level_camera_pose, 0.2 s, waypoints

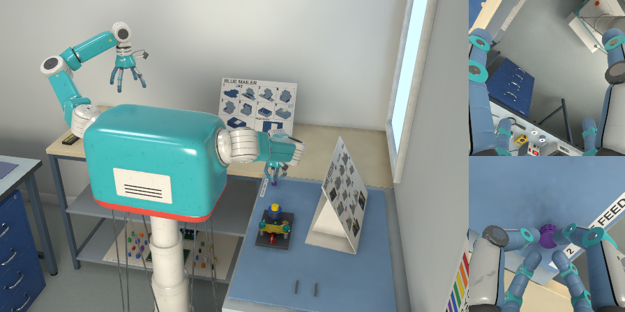R 181 1135 1793, 0 100 0, -94 0 35, 22, tips 0 -19 121, 17 0 121, 0 17 121, -17 0 121. L -441 689 1824, 0 100 0, 96 0 -27, 126, tips 0 73 123, 73 0 123, 0 -73 123, -73 0 123. Base. Camera 1175, 0 49 87, 100 0 0
R545784698500600500406500535022t500500500i500500500m500500500r500500500 L390672706500600500596500473126t500500500i500500500m500500500r500500500 B500500500

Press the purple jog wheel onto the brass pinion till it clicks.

R545787698500600500407500536030t500496502i505500503m500506503r495500503 L390672706500600500596500474126
